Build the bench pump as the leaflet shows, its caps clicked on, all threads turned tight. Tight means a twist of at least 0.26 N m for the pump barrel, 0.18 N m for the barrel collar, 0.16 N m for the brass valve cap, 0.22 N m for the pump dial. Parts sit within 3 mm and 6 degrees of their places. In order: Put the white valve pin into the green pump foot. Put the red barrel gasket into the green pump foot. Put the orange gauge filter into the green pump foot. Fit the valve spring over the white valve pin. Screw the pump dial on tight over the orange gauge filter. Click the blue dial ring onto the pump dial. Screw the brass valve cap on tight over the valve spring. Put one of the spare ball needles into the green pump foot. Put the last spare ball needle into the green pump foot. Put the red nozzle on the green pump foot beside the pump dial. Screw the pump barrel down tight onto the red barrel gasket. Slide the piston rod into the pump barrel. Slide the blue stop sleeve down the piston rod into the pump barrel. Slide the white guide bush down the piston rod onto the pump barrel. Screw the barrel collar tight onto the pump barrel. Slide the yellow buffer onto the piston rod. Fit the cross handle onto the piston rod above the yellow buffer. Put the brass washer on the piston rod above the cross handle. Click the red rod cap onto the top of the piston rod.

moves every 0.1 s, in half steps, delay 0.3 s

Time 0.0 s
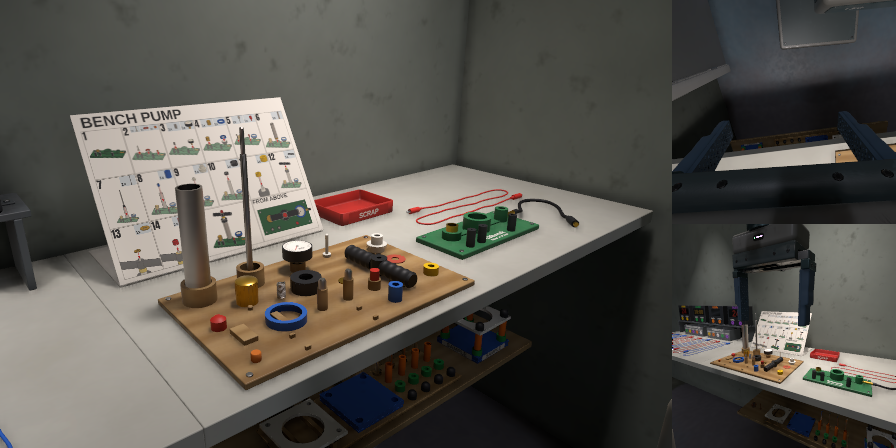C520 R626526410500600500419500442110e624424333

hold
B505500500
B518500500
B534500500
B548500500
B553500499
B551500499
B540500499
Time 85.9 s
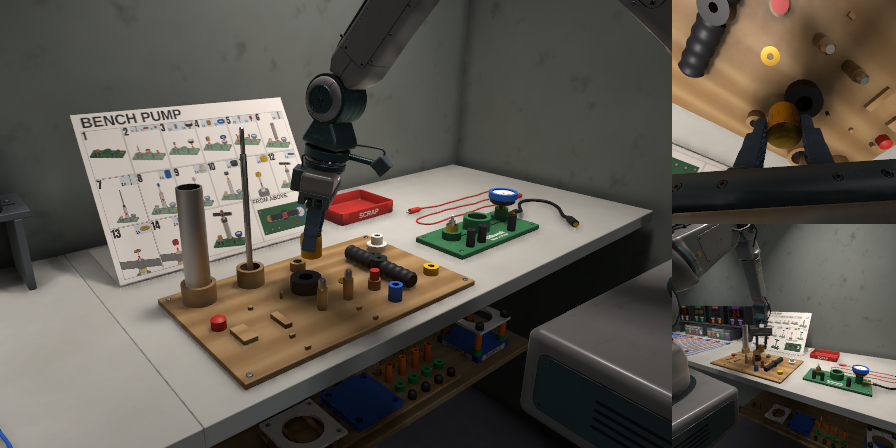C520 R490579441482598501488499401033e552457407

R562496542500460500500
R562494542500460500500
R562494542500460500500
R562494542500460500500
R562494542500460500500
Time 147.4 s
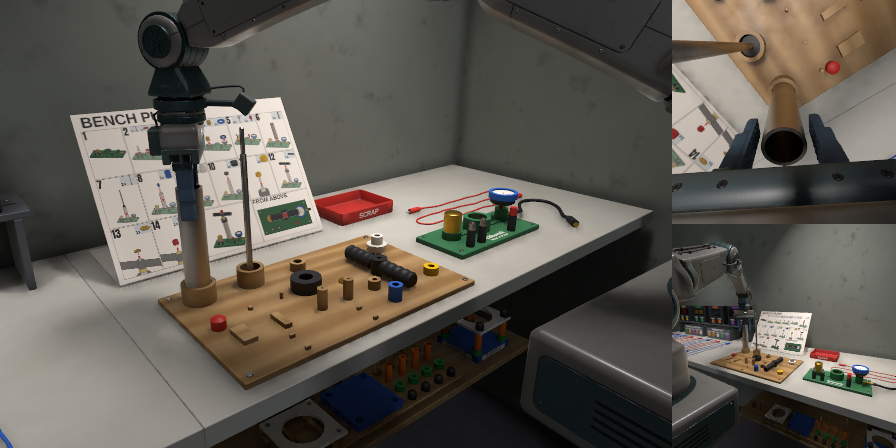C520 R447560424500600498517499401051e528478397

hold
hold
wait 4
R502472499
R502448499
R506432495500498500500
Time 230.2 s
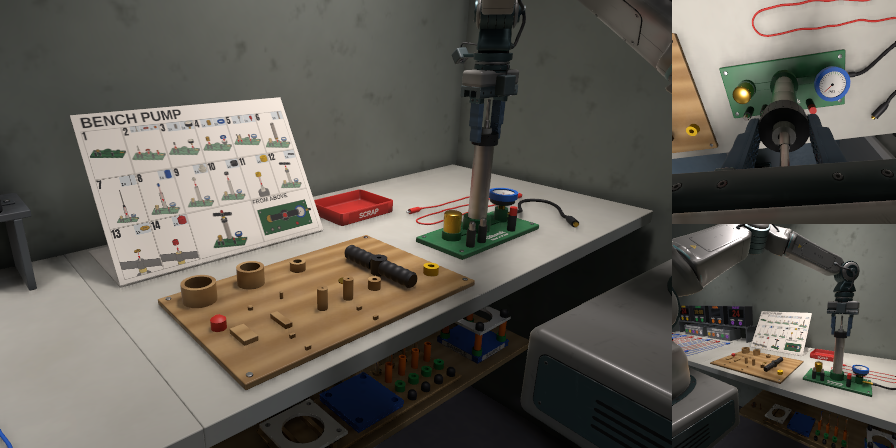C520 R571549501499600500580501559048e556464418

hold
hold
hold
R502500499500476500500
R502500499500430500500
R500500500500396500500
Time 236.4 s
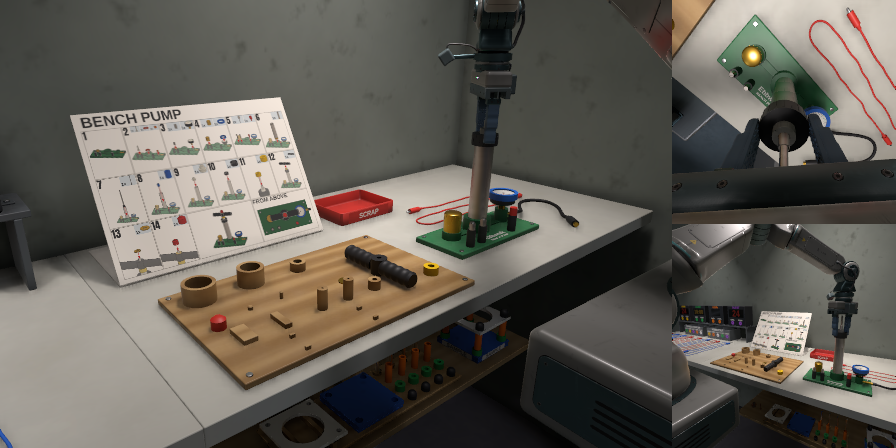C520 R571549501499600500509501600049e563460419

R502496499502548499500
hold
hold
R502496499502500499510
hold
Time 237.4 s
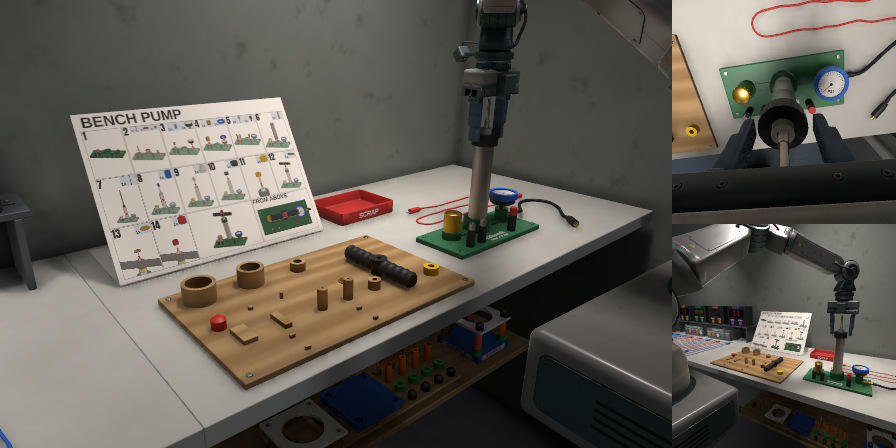C520 R572548501499600501581500559059e557464418

R500500500499386498500
R500500500500382500500
R502500499500382500500
R500500500500382500500
R500500500500382500500
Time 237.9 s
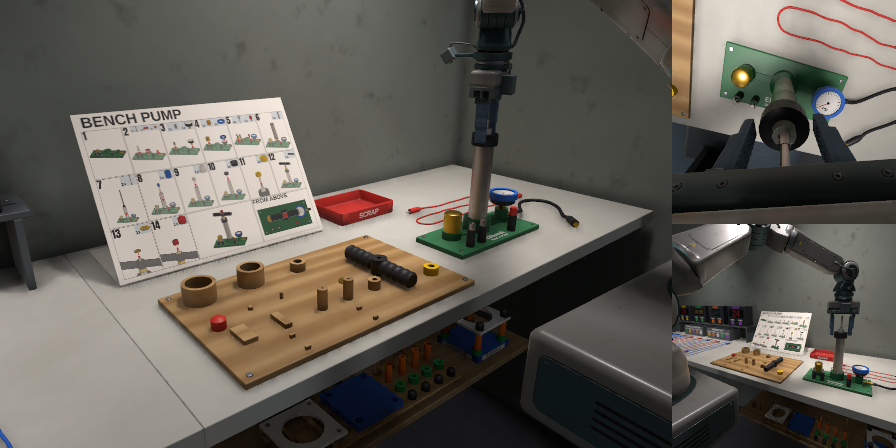C520 R571548501500600500540500591059e560462418

R500500500500382500500
R500498500500380500500
R500500500500380500500e527488504
R500500500500382500500
R500500500499382498500
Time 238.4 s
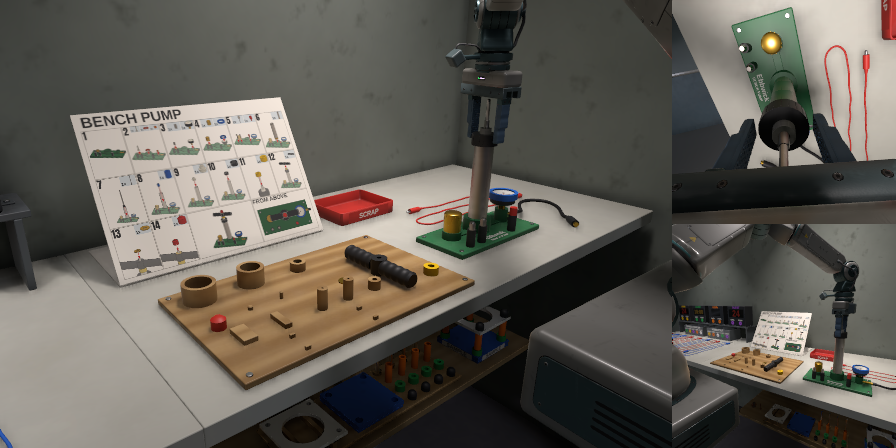C520 R572548501499600500441499581059e569457419

R500500500500382500500
R500500500500382500500
R500500500500382500500
R500500500502382499500
R500500500500382500500
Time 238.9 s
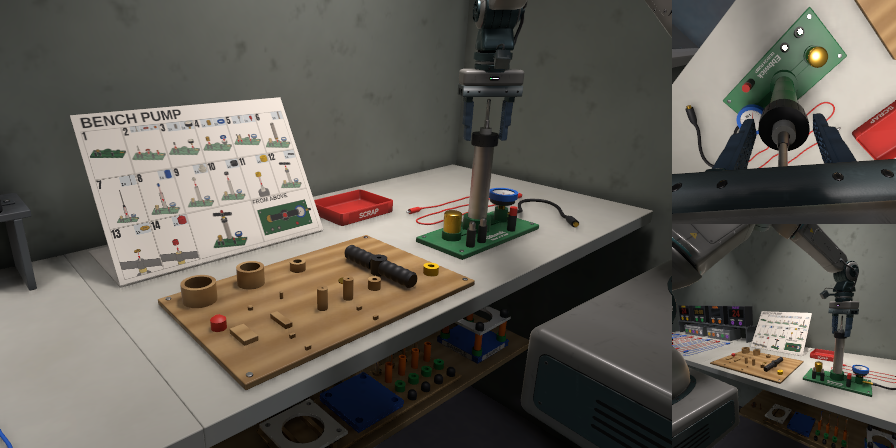C520 R572548501499600500401499489059e576454420

R501500497500382500500
R500498500500382500500
R500500500502382499500
R500500500502382499500
R500500500499388498500
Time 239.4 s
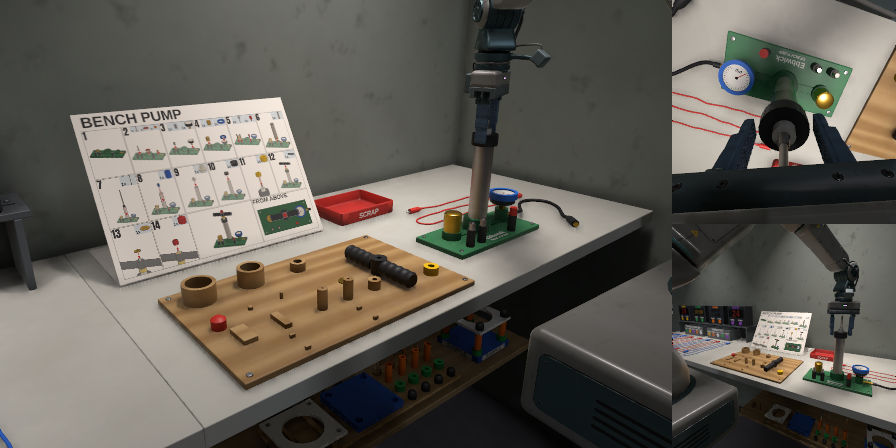C520 R572548501499600500450500413059e585453422

R500498500499428498500
R500500500500470500500
hold
hold
hold
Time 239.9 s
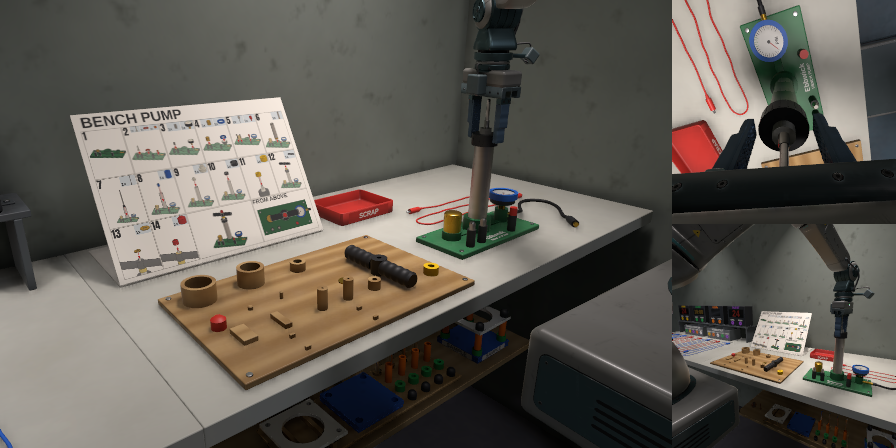C520 R572548501500600500549500413059e592452423

R498500501500502500479
hold
hold
hold
R500500500500524500500
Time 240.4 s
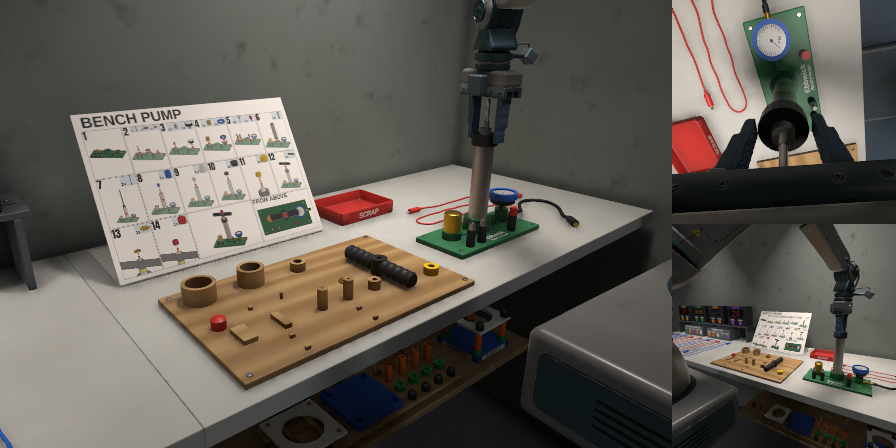C520 R572548501499600500551501414049e593452423

R500500500500570500500e475500495
R500500500500604500500
R500500500500616500500
R500500500500618500500
R500500500501620502500
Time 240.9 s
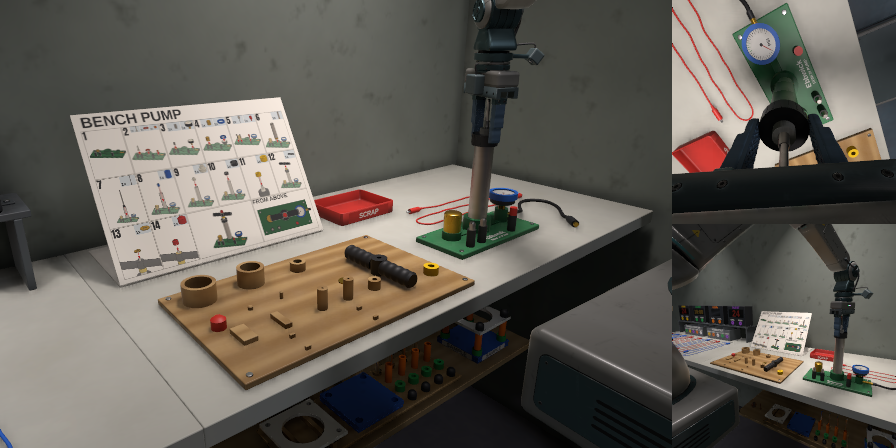C520 R572548501499600500522500402049e591452423

R500500500501620502500
R500500500500618500500
R500500500500618500500
R500500500500618500500
R500500500501618502500
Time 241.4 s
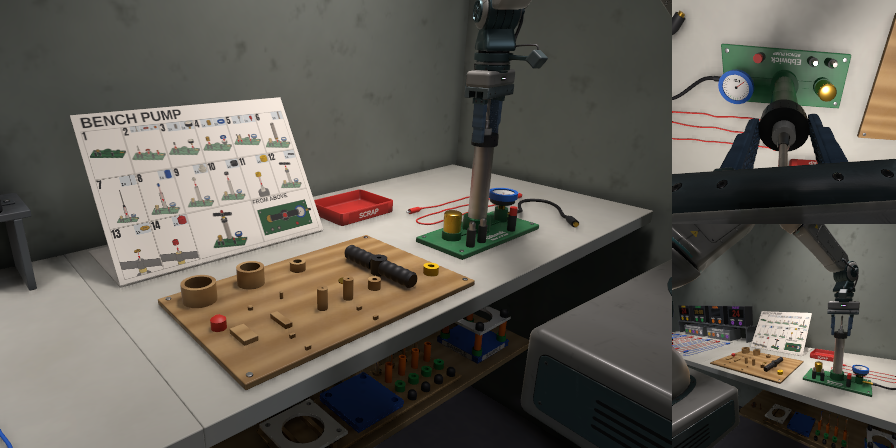C520 R572548501499600501426500432049e582453421

R500500500501618502500e463510494
R500498500501618502500
R500498500501618502500
R500498500501620502500
R500498500501620502500
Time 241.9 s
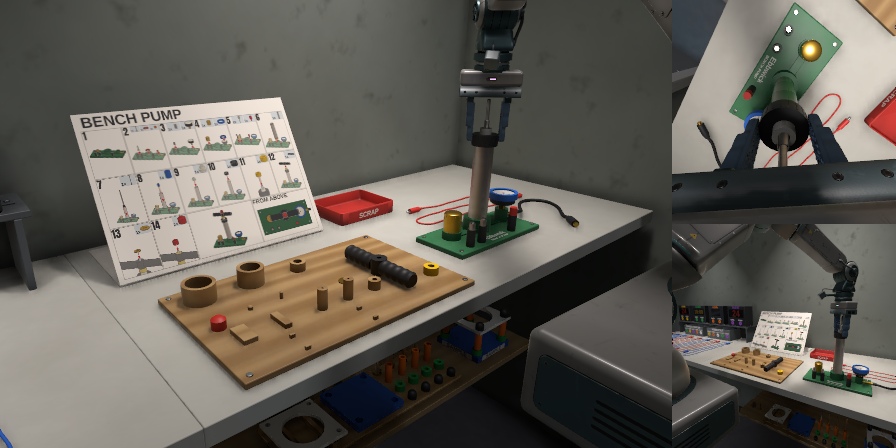C520 R571549501500600500404500529049e574455420

R500498500501618502500
R500498500501618502500
R500498500503618501500
R502498499502618499500
R502498499502618499500
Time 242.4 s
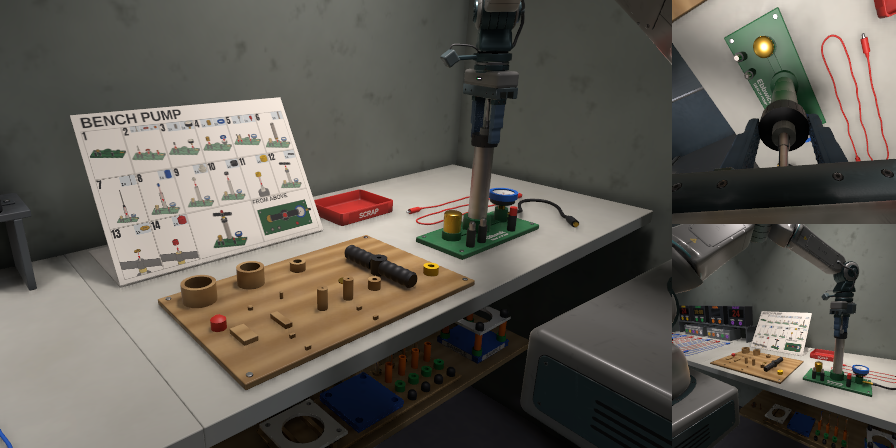C520 R571549501500600500468500595049e566458419

R502498499502620499500e462524497
R502498499502606499500
R502498499502586499500
R500498500502564499500
R500498500500546500500
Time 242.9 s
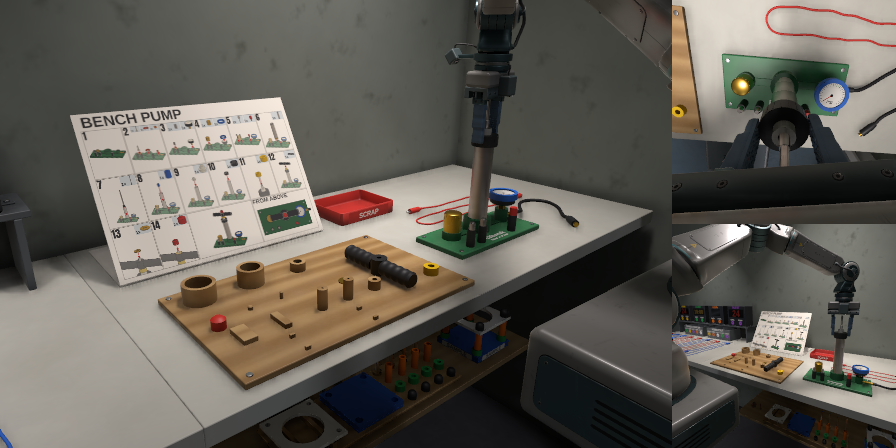C520 R571549501499600500572501569049e558463418

R500498500500530500500
hold
hold
hold
R500498500500506500514
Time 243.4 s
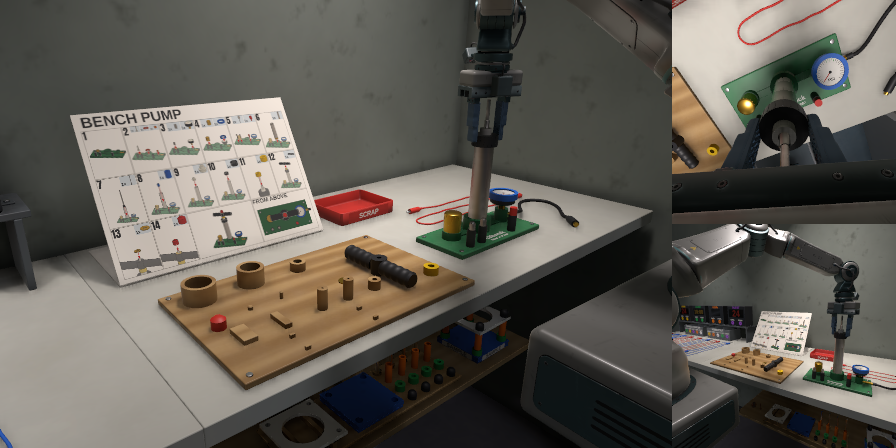C520 R571549501499600500594501534048e554466418

hold
hold
hold
R500488500
R502460499
R502432499
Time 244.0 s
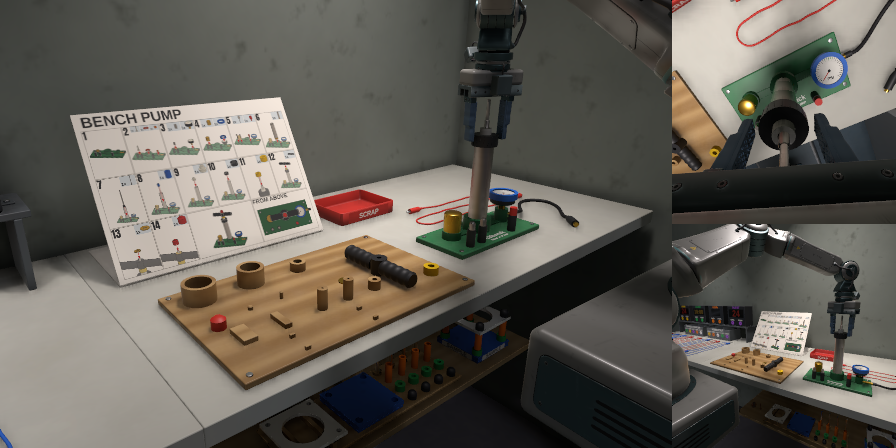C520 R571548501499600500595501532061e554466418

R502416499
R504412495499496498500
R510416488499492498500
R518438475498482501500
R532470461498470501500
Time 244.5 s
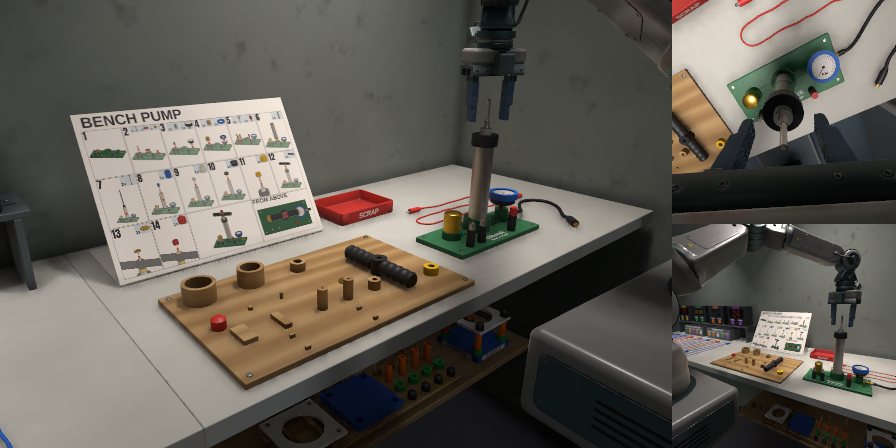C520 R572539501499600500595501532061e556462416

R536496452500462500478e510462463
R532508449500460500500
R517516451500460500500
R505524457500460500500
R490534463500460500500
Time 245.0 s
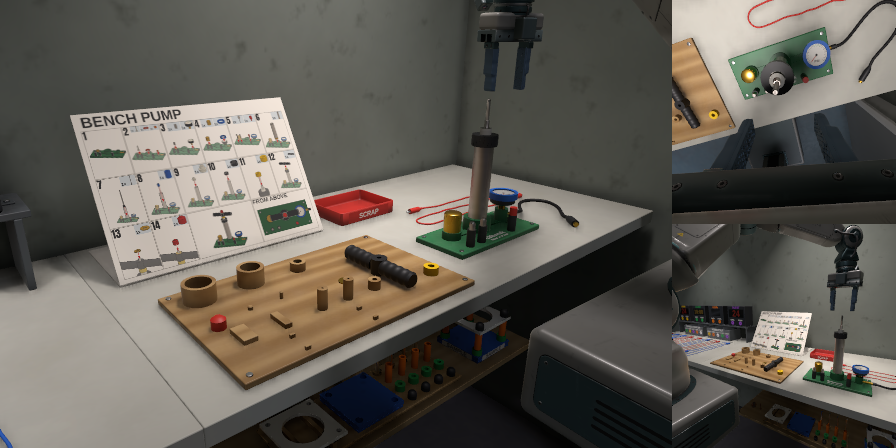C520 R577524494499600500587500549060e560452409

R478542466499462498500
R470548468499462498500
R466550470500460500500
R465550471500460500500
R466550470500460500500
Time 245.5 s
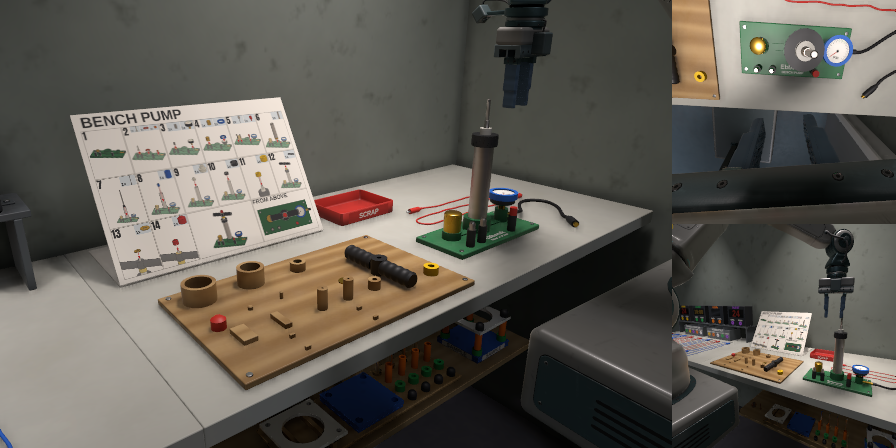C520 R578531483500600500565500576039e561446401

R464552469500460500500
R464550469500460500500
R465550471500460500500
R466550470498462501500
R466550470498462501500
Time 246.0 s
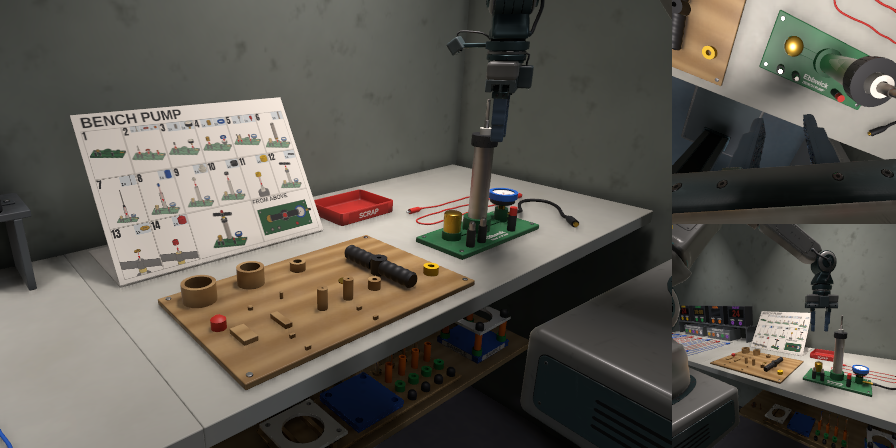C520 R569544475500600500534500594039e560445397

R466550470500460500500
R466550470500460500500
R466550470500460500500
R466550470500462500500
R464550469500462500500
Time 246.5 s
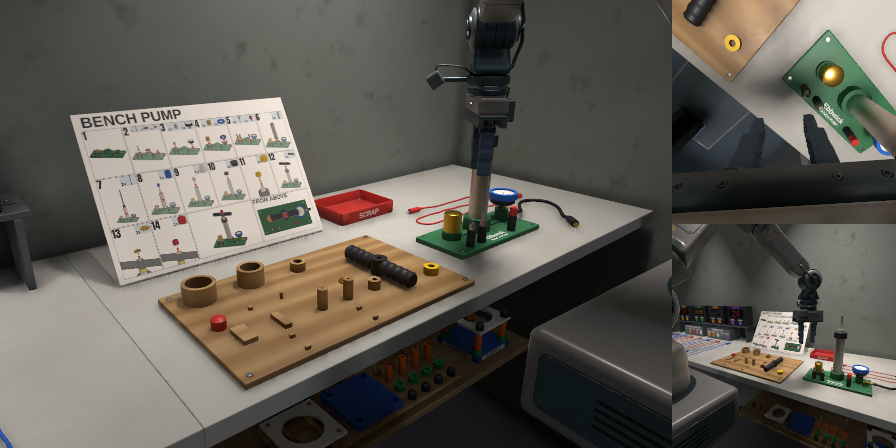C520 R560557468500600500499500600039e558446397

R464548469501460502500
R466550470501460502500
R466550470500460500500
R465550471500460500500
R465550471500460500500
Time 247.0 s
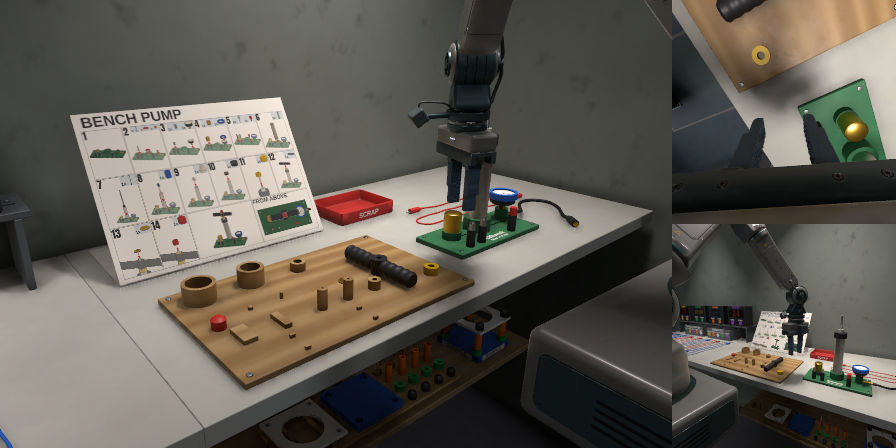C520 R552569460500600500468500595039e556448398

R467550472500462500500
R471544474500466500500
R476534479500472500500
R484522486500482500500
hold
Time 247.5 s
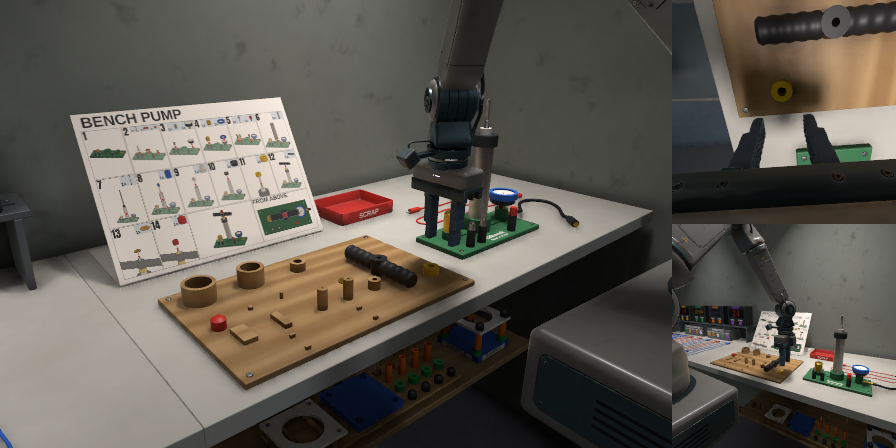C520 R543584452500600500434500575039e552453401

R499502498498498501500
hold
R500500500
R500510500
R500528500502502499500
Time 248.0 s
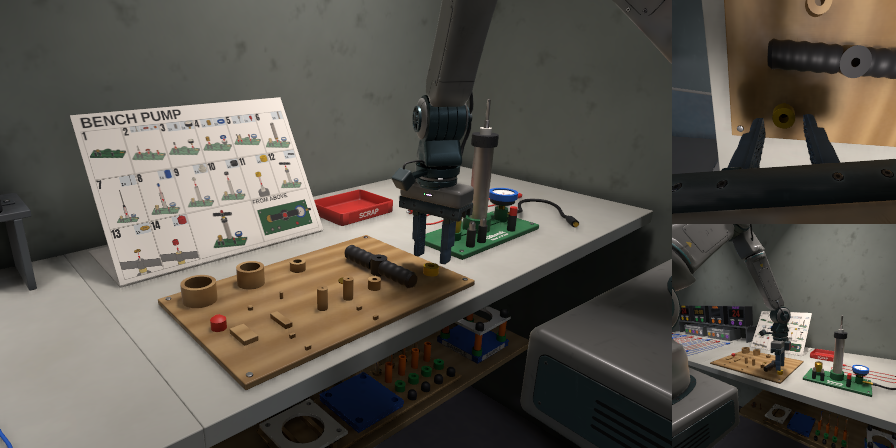C520 R539589449500600500424500565039e550455403

R501534502
R498526501
R500512500
hold
hold
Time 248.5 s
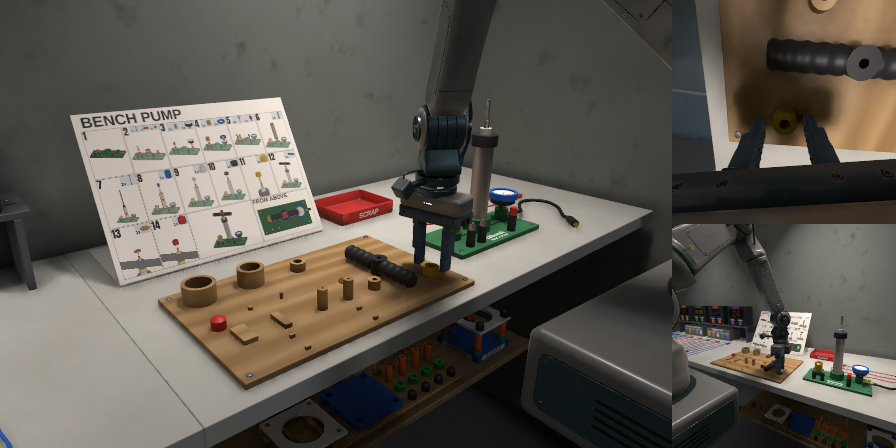C520 R539593449500600500425500566039e549458405

R500500500500500500481
hold
hold
hold
hold
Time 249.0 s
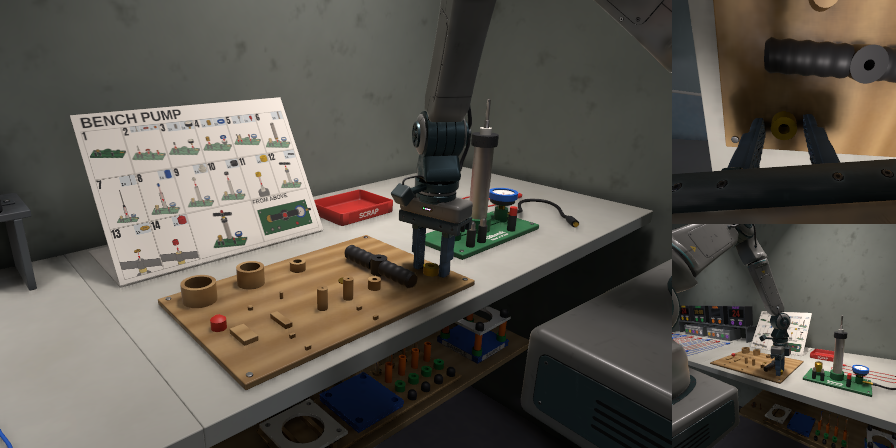C520 R539595449500600500425500566031e549459406

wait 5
R501476502
R504448503500498500500
R507422510501494502500
R516412521500492500500
R524408537500486500500e533460472
R533412551500480500500
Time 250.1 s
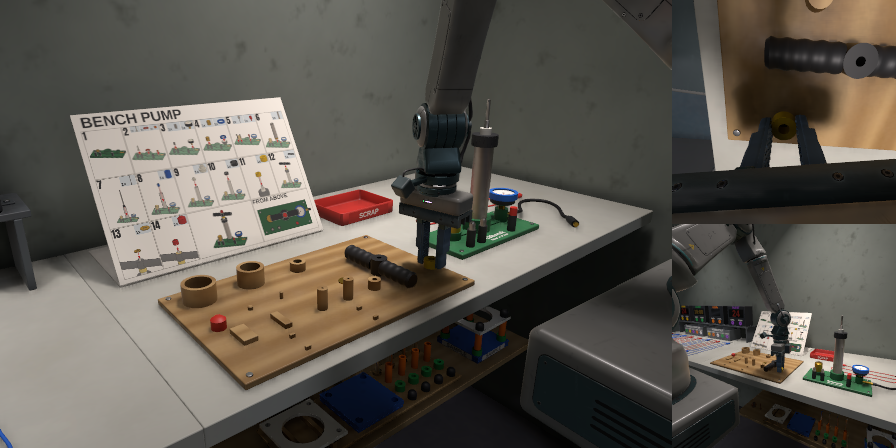C520 R539590449500600500425500566024e550456404

R540418560500476500500
R543422566499474498500
R544422567499474498500
R544422567500474500500
R544422567500474500500
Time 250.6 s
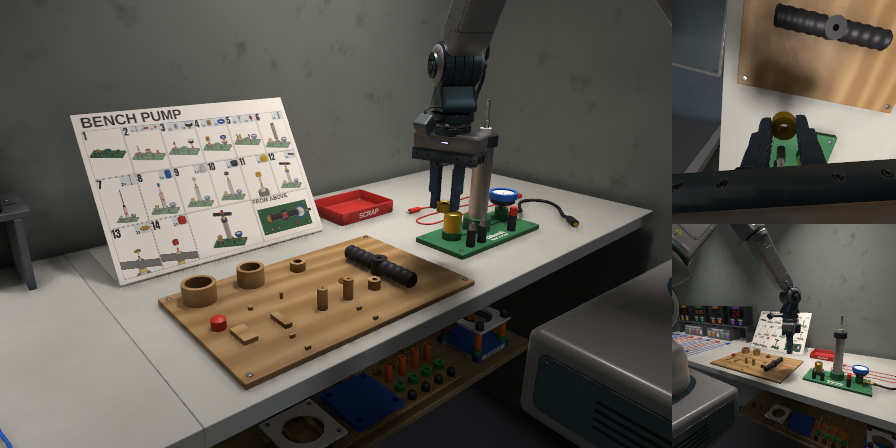C520 R546567459499600501416499554024e560446398

R543424566500474500500
R541424567500476500500
R541424567500476500500
R544424567500474500500
R541424567500474500500
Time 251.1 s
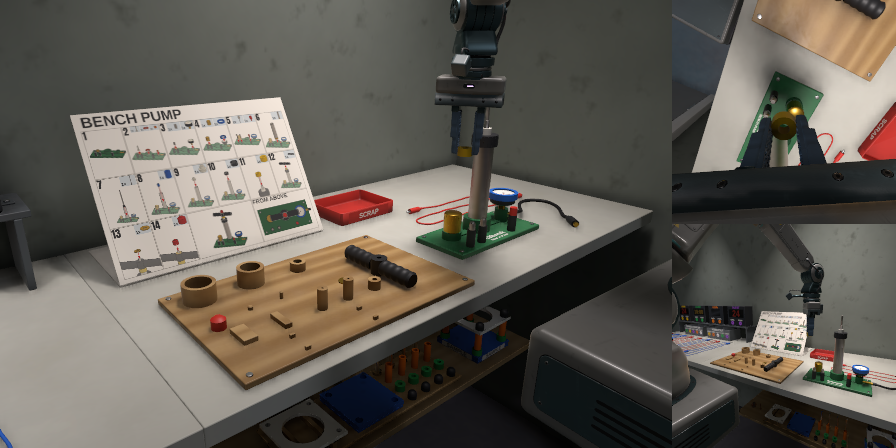C520 R556549475499600500406499535024e570443402

R543424566500474500500
R539432563500476500500
R529470548500482500500
R518508531500488500500
R507520514
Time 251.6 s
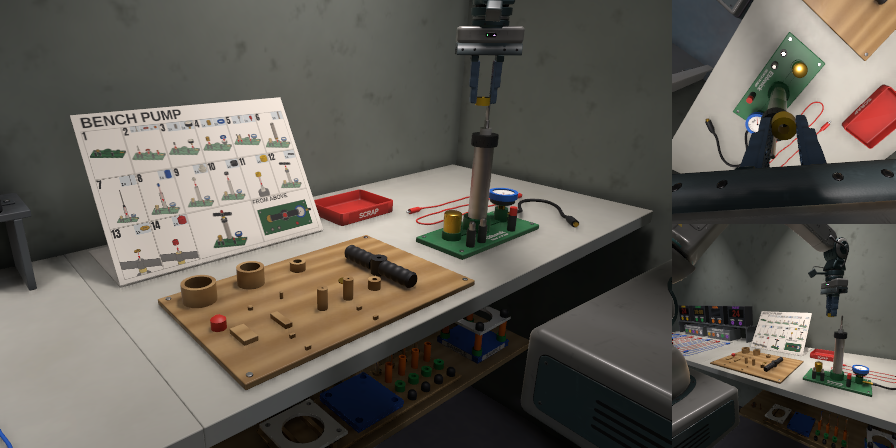C520 R567527494499600500401499511024e577445409

hold
hold
hold
R499508498
R499516498
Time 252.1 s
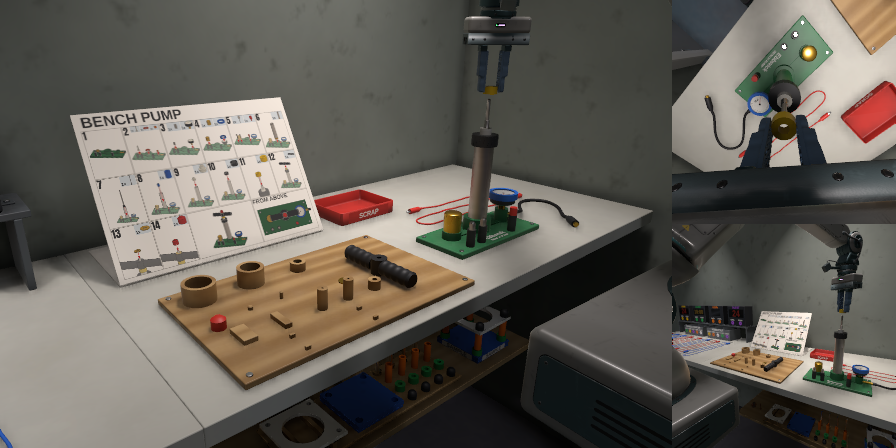C520 R572525501499600500400499501024e579448415

R499520498
R500520500
R500530500
R500540500
R500548500
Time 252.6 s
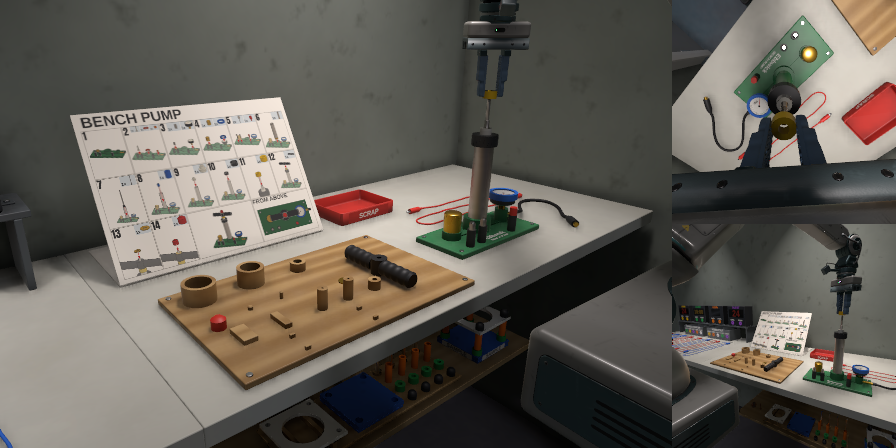C520 R572528501499600500400499501024e579449415

R500546500
R500536500
R501524502
R500512500
hold
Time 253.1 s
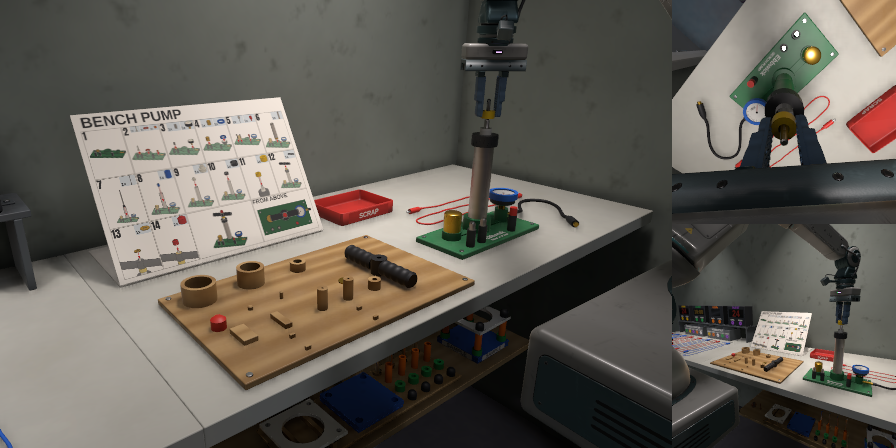C520 R572538501499600500400499501024e578451417

R500500500
hold
R502500499500500500513
hold
R500498500
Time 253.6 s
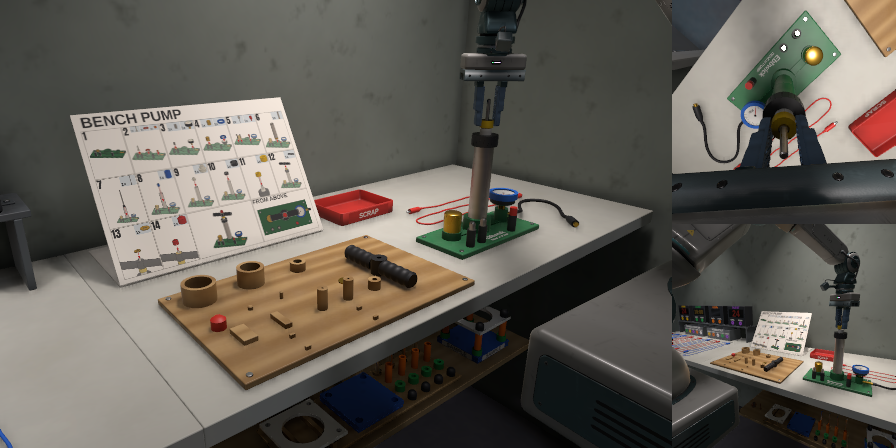C520 R572541501499600500400499501024e577452418

hold
R500496500
R500476500
R500450500
R500428500
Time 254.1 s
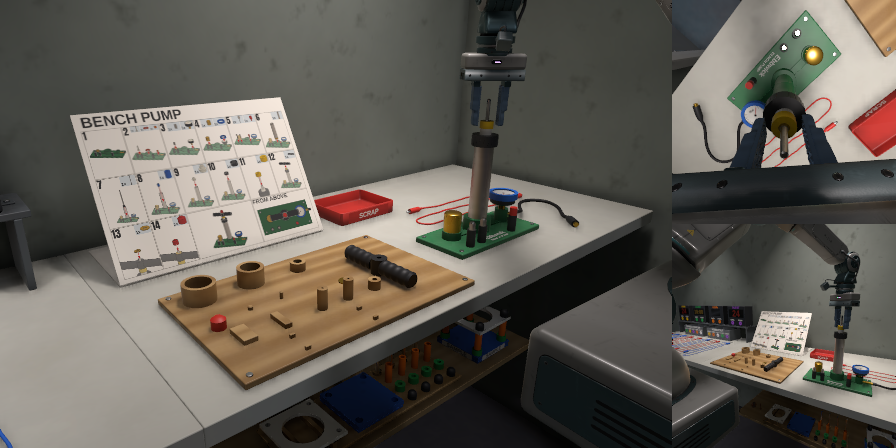C520 R572541501499600500400499501037e577452418

R497422495500498500500
R476448476500490500500
R453484457500482500500
R437524443499478498500
R432546438499476498504
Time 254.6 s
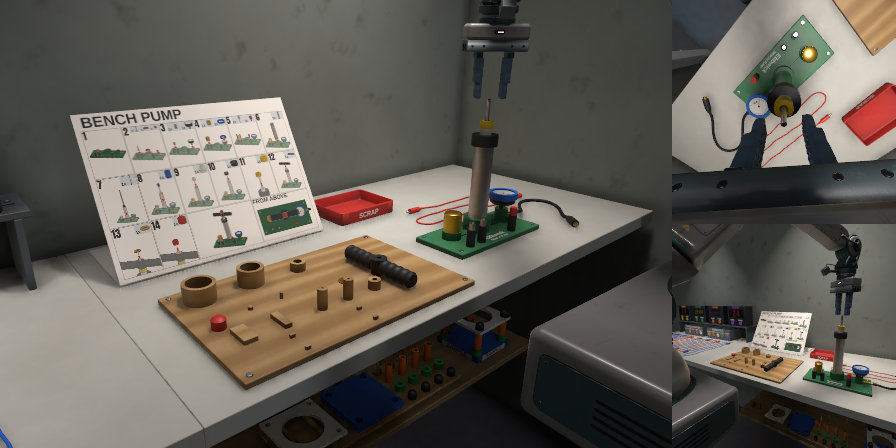C520 R571527500499600500400499500037e579449415

R431558437500474500500e472488467
R431556437500474500500
R434558437500476500500
R432558438500476500500
R434558437500476500500
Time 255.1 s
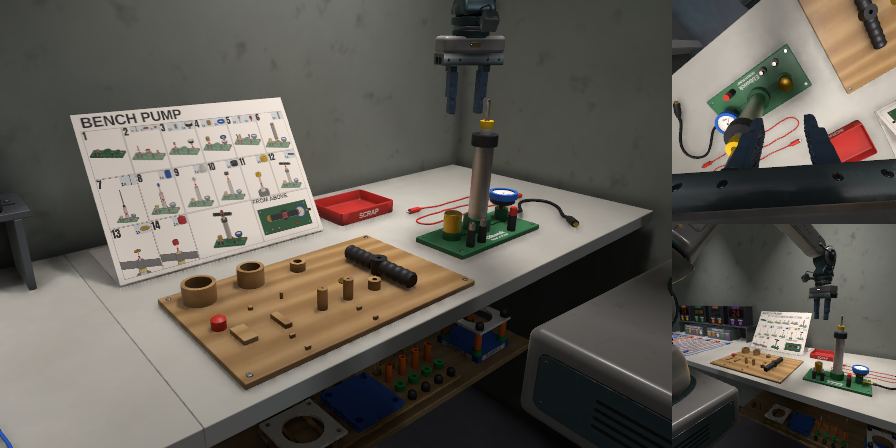C520 R555535485499600500402499480041e574443406

R431556437500474500500
R432556438498474501500
R432556438498476501500
R432558438500476500500
R434560437500476500500
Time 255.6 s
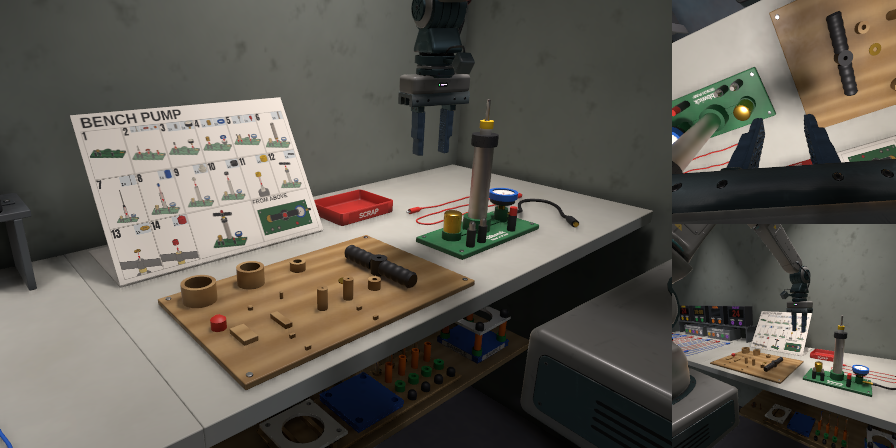C520 R538550469500600500409500459041e568443401

R439568444500478500500
R448578452500480500500
R459590465500486500500
R474594475501490502500
R487582489
